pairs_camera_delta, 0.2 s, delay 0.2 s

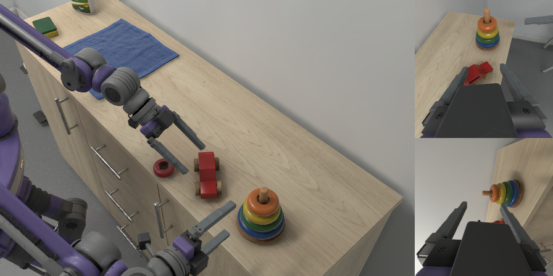R 39 172 893, 68 -41 62, -11 77 63, 80. L -38 46 1059, 68 70 24, -46 66 -60, 76. Camera 930, -2 -68 -73

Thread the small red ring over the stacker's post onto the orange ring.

R: position x=+0 y=+0 z=+0 | L: position x=-69 y=-12 z=+60 rotation rx=+0.1 ry=-0.2 rz=+0.2
